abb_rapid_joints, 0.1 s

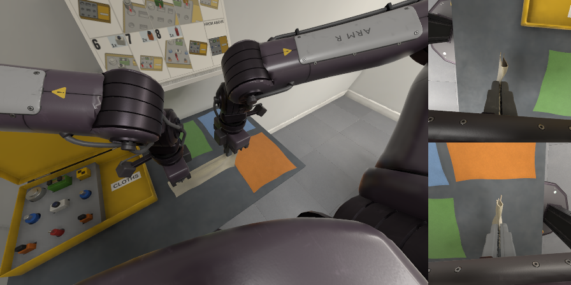R joints 133 38 -117 127 -71 27 71, 373 -134 205, 0 0 -100, -96 -26 0, 2. L joints 126 21 -103 127 -69 27 122, 326 32 204, 0 0 -100, 96 27 0, 2. Torso joints 654. Base. Head -15 52. Camera 127 -20 598, 59 -16 -79, -26 -97 0
T_ROB_R: MoveAbsJ [133.1,37.8,-117.0,127.5,-70.9,26.8,70.9], vmax, fine, tool0;
T_ROB_R: g_MoveTo 2.1;
T_ROB_L: MoveAbsJ [126.5,21.3,-103.4,126.8,-69.4,27.0,121.9], vmax, fine, tool0;
T_ROB_L: g_MoveTo 2.0;
Set_torso [653.7];
Set_base [0.0,0.0,0.0];
Set_head [-15.1,51.9];

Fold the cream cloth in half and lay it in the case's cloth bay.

T_ROB_R: MoveAbsJ [133.1,37.7,-117.0,127.5,-71.0,26.8,70.8], vmax, fine, tool0;
T_ROB_R: g_MoveTo 0.0;
T_ROB_L: MoveAbsJ [126.5,21.3,-103.4,126.8,-69.5,27.1,122.0], vmax, fine, tool0;
T_ROB_L: g_MoveTo 0.0;
Set_head [-14.9,51.9];
